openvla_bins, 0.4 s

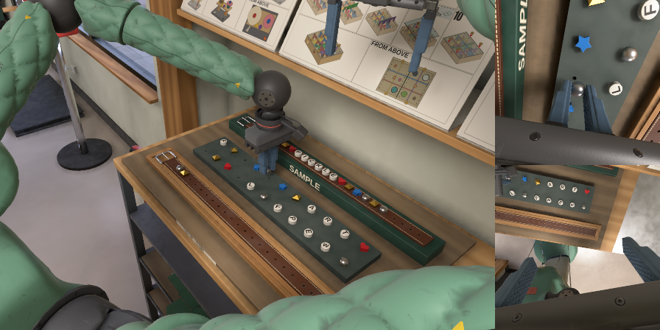R 177 -159 594, -1 80 59, 88 29 -37, 110. L 50 5 1033, -1 80 59, -79 36 -50, 17. Camera 683, 1 -80 -59

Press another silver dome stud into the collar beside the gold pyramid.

128 128 128 128 128 128 255 74 121 119 128 128 128 0
